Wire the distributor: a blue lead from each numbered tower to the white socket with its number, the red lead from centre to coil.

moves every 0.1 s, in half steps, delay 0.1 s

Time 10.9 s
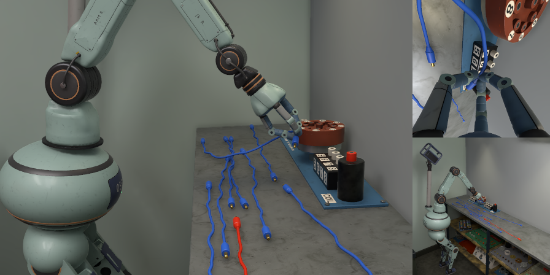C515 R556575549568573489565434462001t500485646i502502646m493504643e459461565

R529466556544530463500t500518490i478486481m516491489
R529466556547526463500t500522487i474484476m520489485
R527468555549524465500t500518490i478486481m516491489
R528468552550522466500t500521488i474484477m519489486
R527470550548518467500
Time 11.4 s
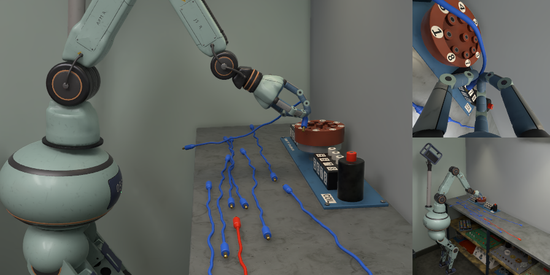C515 R565565564587549496528444422001t500486646i502502646m493504643e461462569

R527470550551514468500
R529470551554512468500t500525485i471482472m523487482
R531474549553510471500t500528482i468481466m526485477
R534480544547508473500t500530479i465479461m529483473
R536494533535504480500t500533476i463477456m531482469
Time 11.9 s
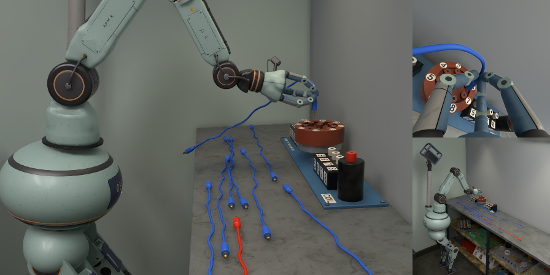C515 R573557578597523503507481402000t500486646i502502646m494504642e468467573

R534508521523500487500
R531518511512500493500m531482469
R526524505t500531477i464478458m530483471
R517520502t500526483i468481468m525486479
R507514499t500521488i474484477m519489486
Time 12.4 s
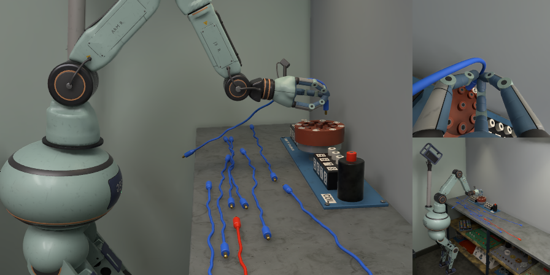C515 R581561581599516504505492401000t500486646i502502646m494504642e476475575

R502508499t500516492i480488484m513492492
hold
hold
Ri479487483
hold
